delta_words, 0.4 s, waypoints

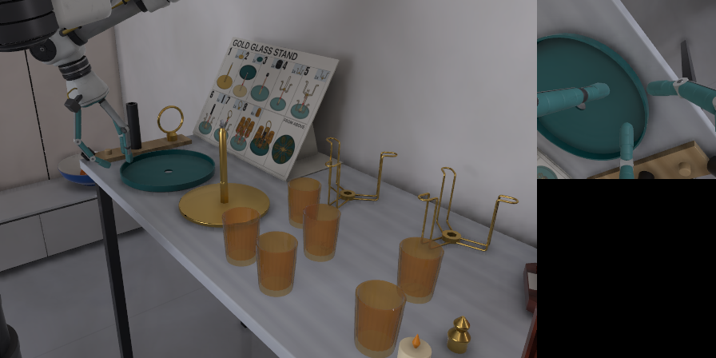R -333 423 1050, 27 95 14, -82 15 55, 47, tips 0 -27 200, 27 16 200, -27 16 200. Base. Camera 482, 0 41 91, 100 -1 0

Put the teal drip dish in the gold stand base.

R up 1 away 1 tipaway 0 close 26t500513500i488493500m512493500 B500500500
